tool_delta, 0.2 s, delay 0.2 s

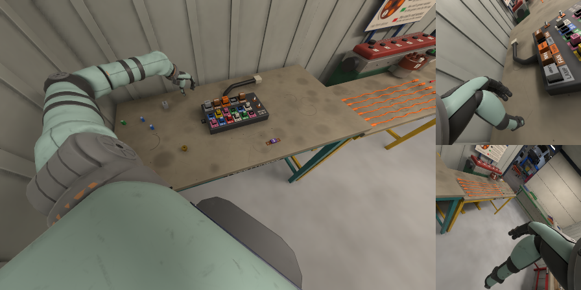R 580 196 -68, 0 100 0, 87 0 50, 81, tips 13 -10 103, 18 89 104, 3 90 105. L -161 456 620, 0 100 0, -61 0 -79, 44, tips 12 -10 104, 18 -67 105, 4 -67 105. Base. Camera 555, -3 84 54, 100 3 0

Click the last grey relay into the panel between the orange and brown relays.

R500500500 L435552526499500535501t500500500i500500500m500500500 B500500500
